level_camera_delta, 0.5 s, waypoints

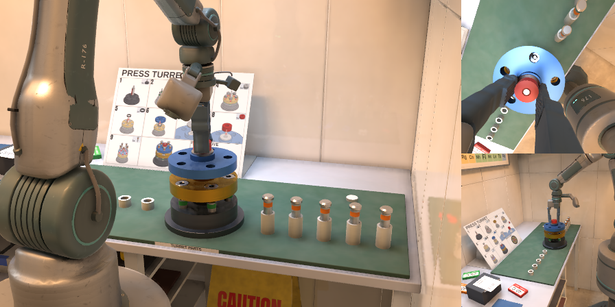R -65 363 1064, 1 100 0, -5 0 -100, 39. Base. Camera 556, 0 34 94, 100 1 0

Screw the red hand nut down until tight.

R483500512502628502490 B500500500
